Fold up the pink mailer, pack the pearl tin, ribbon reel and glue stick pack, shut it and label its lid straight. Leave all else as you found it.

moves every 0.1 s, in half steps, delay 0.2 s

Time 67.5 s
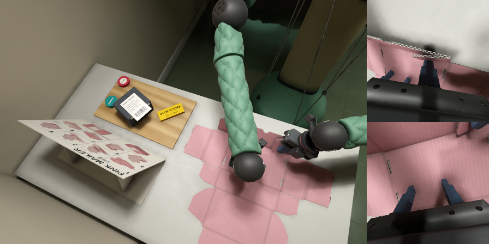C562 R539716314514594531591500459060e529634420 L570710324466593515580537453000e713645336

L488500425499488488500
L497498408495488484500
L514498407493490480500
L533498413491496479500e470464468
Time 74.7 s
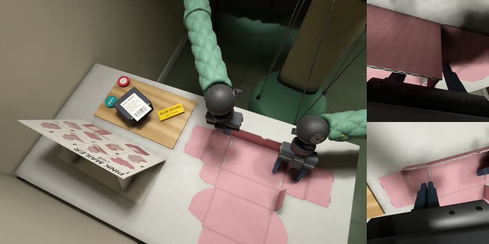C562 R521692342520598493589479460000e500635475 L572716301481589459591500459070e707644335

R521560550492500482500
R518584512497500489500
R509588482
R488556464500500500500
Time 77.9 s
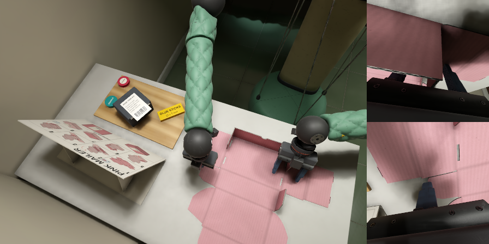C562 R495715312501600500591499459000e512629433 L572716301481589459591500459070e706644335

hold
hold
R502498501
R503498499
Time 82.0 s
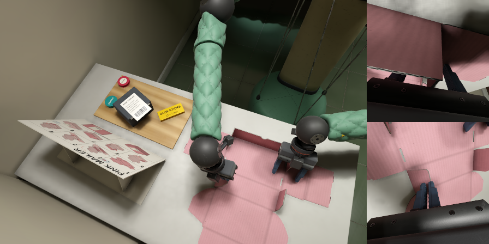C562 R517701298526596491587473460017e518630427 L572716301481589458591500459070e706645335

R475482496509500516500
R491494500
R501498503502500501500
hold
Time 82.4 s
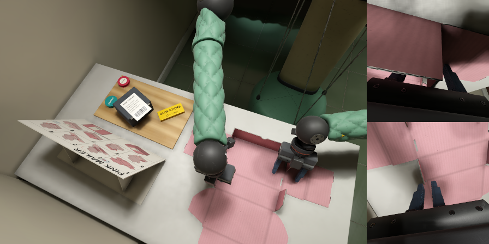C562 R511696297513599499590488458017e516624423 L572716301481589458591500459070e706645335

hold
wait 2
R499498502
R498498504
hold
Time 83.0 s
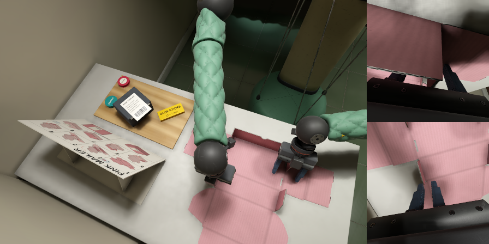C562 R511696297513599500590488458017e517624422 L572716301481589458591500459070e706645335

hold
hold
R497524501505498512500
R495550502511498522500
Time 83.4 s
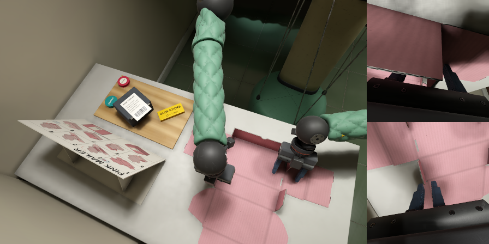C562 R511696297513599500590488458017e516624422 L572716301481589458591500459070e706645335

R497552501507498517500
R499546502501500507497
R502524501
R499506502500500500500
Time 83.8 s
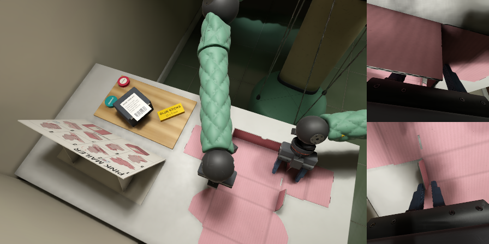C562 R510707297502600505591500459017e521625418 L572716301481589458591500459070e706645335

R498498504500500500497
R501498503500500500497
R501498503500500500497
R502496501500500500497
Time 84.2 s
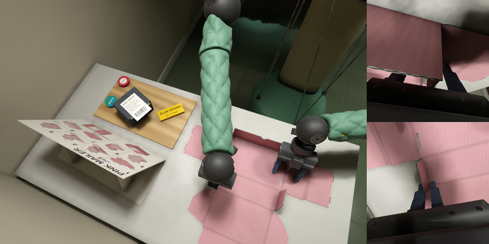C562 R510708297502600505591500459011e522625418 L572716301481589458591500459070e706645335

hold
R499498502500500500497
R499498502
R504496502
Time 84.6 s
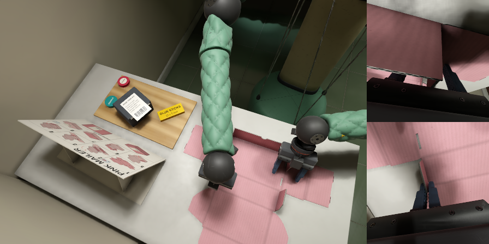C562 R510708297502600505591501459003e522625418 L572716301481589458591500459070e706645335

R507490508e498494495
R511480517e490496506
R516472529499500497507
R522470539
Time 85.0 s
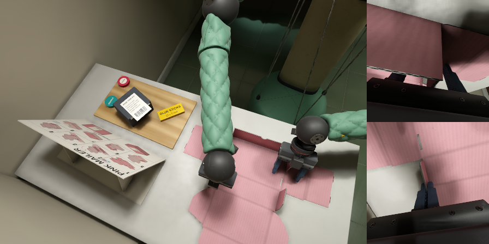C562 R510706298501600504591501459003e519625421 L572716301481589459591500459070e707645335

R525474546
R527480546
R529488547502498496500
R527494546
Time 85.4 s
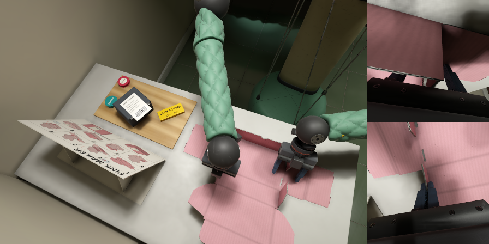C562 R514702307501600504591501459003e513628431 L572716301481589458591500459070e707645335

R519498528
hold
hold
hold
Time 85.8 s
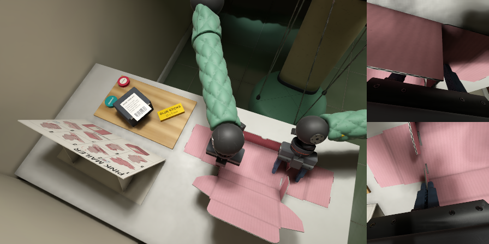C562 R517701313501600504591501459003e511630437 L572716301481589458591500459070e707645335

R509500509488500505490
R512502516476498510500
R512504520471498512500e484518555
R513506518471498512500
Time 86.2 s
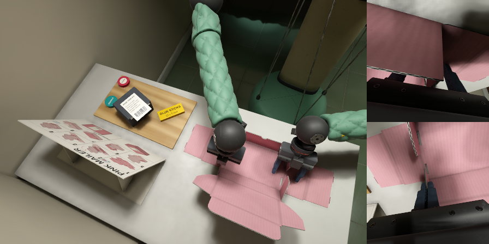C562 R518702315496600495591501458002e509632443 L572716301481589458591500459070e707645335

R513508518471498512500
R514510517474498511500
R514512517474496511500
R514514517474496511500
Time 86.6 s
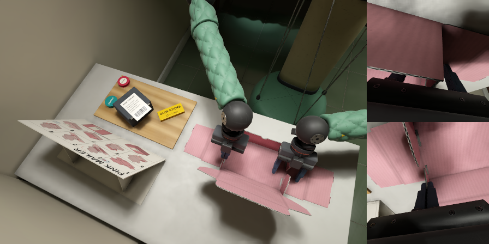C562 R519703318486595471591501458002e506637458 L572716301481589458591500459070e707645335

R513516514473498513500
R514516512473498513500 L503522499
R512518511473496513500 L503514499
R510518510475496512500e513520534 L503506499497500501480
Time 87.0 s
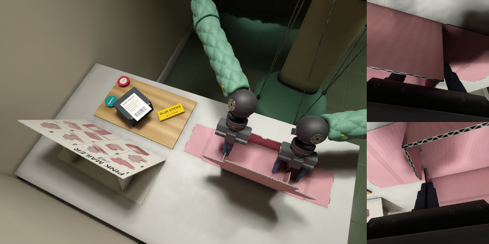C562 R521705321476584451591501458002e507642470 L572716301481589458591500459070e707645335

R508512507486498506500 L500504500
R507508504497498501500 L499504502
L499506502497500501460
L502504501497500501460
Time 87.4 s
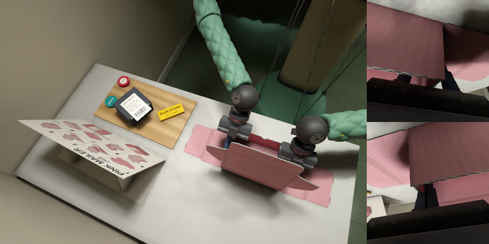C562 R521707322473576441591500458002e508645476 L572716301481589458591500459050e706644335

L502504501497500501471
hold
L502506501
hold
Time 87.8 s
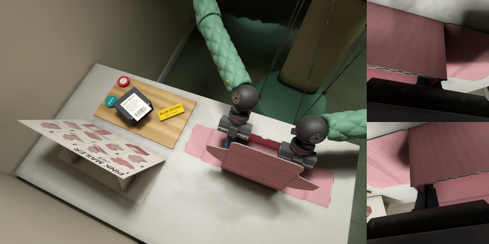C562 R521707322473576441591500458002e508645476 L572715301481589458591500458002e706644335

R506508501500498500518
hold
R505506503
hold
R502492505503500499500 L502508501
R501468510509500496500 L502514501
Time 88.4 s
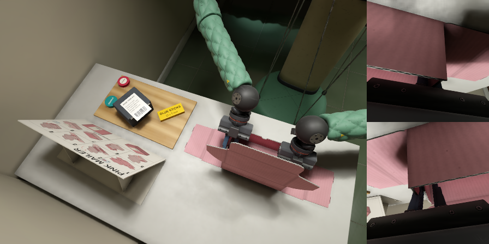C562 R522707322473576441591501459020e508645476 L572715301481589458591500458002e706644335

R501444510511502492500 L504516502
R501436510513502493500
R483454516518500492500
R451482528525500488500e465460485
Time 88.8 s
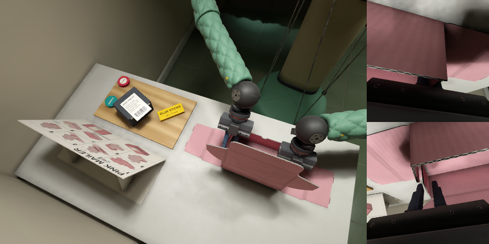C562 R522699324475581446591500458020e505641475 L571716301481589458591500458002e706644335

R426500535528500486480e463456489
R421508537530500487500e470462488 L502516501
R425516537530500487500
R427532538530500487500
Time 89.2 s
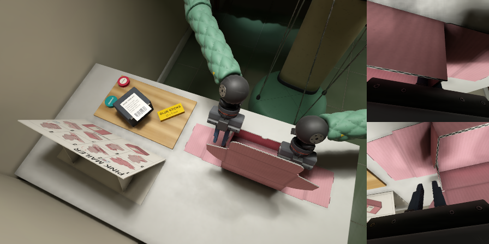C562 R510696330483591462591500458003e497632474 L571716301480589458591500458002e706645335

R434546535527500487500
R439552533527500487500
R441558534527500487500
R444560531526500489500
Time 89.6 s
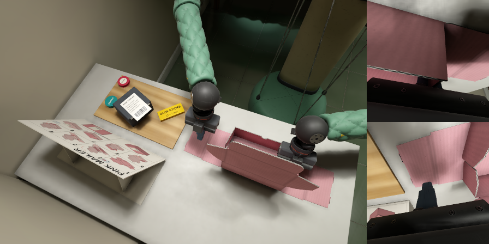C562 R494705338492598483591500459000e495629471 L571716301480589458591500458002e706645335

R457546525520500493500
R483516511
hold
R502496501502500501500
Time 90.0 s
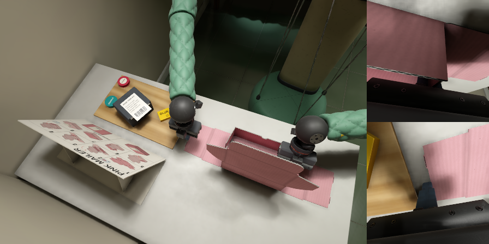C562 R483716343500600499591500459000e496629466 L571716301480589458591500458002e706645335

hold
hold
R505506503500502500500
R511512506
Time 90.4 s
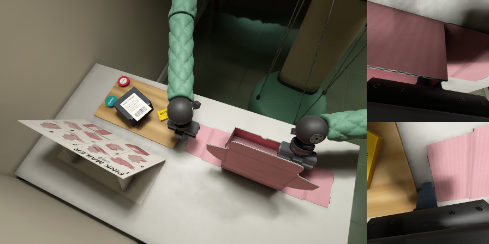C562 R483716344500600500591500459000e496629466 L571716301480589458591500458002e706645335

R516508500
R522500494
R520494493
R514486494
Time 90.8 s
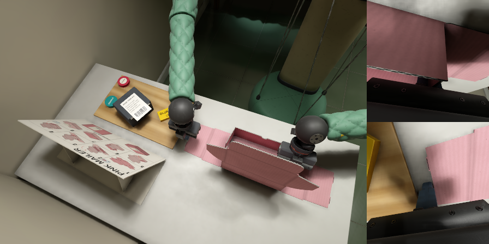C562 R484718344500600500591500458000e497630466 L571716301480589458591500458002e706645335

R514474494497500494500e498492492
R520464493493500487500
R523462492488500475500
R526466489486498467500
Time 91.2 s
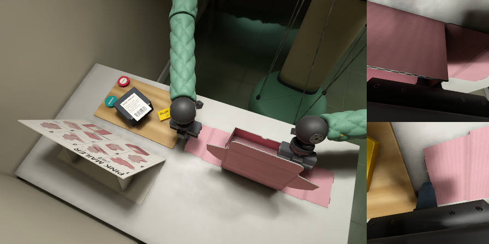C562 R485714344501600499590498457000e496628467 L571716301480589458591500458002e707644335

R532468488482498465500
R538470484482500465500
R544478481483500464500
R548482478482500465510
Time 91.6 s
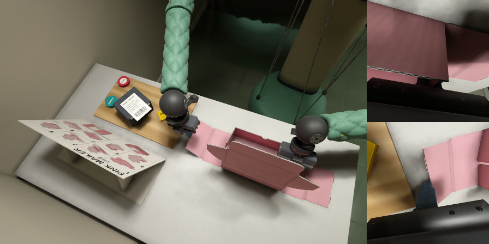C562 R489707342523597489588475459000e496629471 L571716301481589458591500458002e707644335

R543472480477506476500 L504516500
R541464483471512487528
R541460483470514497500
R548458478469518506519
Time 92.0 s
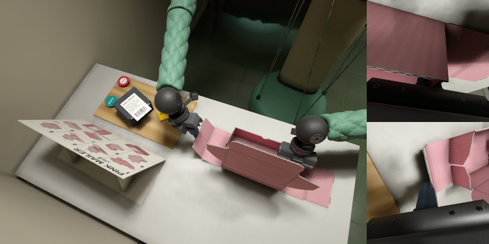C562 R498702338541587474579451463016e499635477 L572716301480589458591500458002e707645335

R557464474471520512500e513520534
R566476470472520514511
R578490465470520513500
R581506464474516511504
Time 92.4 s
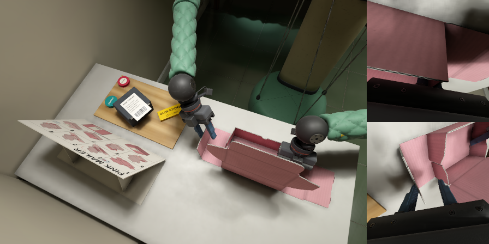C562 R508694333531581450577448463055e501639487 L572716301481589458591500458002e706645335

R575526466483510507500
R561540471495504504504
R539546482506502514500
R517544493513500527489
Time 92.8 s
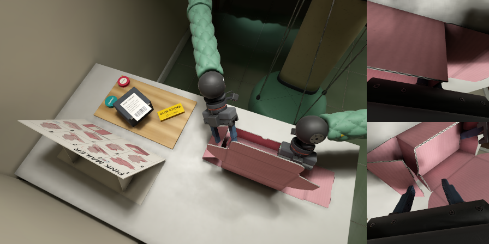C562 R524697325520574435577447464065e511649486 L572716301480589458591500458002e706645335

R504540500515500531500
R498536504516500534472
R490526506516500534500
R489518508516500534486
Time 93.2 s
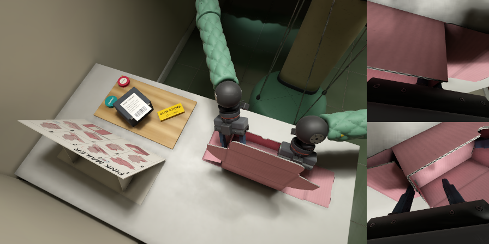C562 R527707324505581442585466460044e514651481 L572716301480589458591500458002e706645335

R486506509517500532500
R490496506516500529486
R487490507510502519500
R492490507
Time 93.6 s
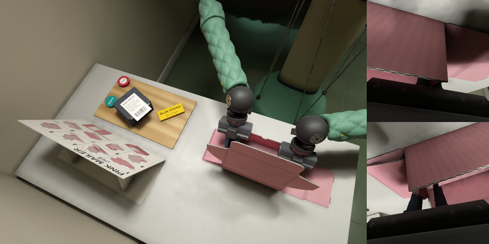C562 R525710325484586452591494458012e515650475 L572716301480589458591500458002e706645335

hold
R496498503
R499512502
R500526500e504502488
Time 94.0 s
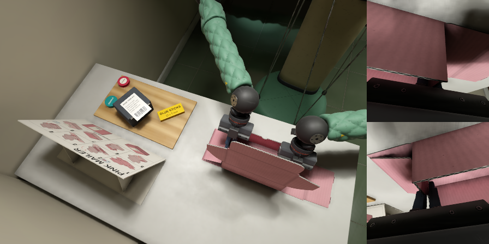C562 R523709326479587455590500457007e514650475 L572716301480589458591500458002e706645335

R499530502
R496530503
R495528504502500501500
R495522504502500501493
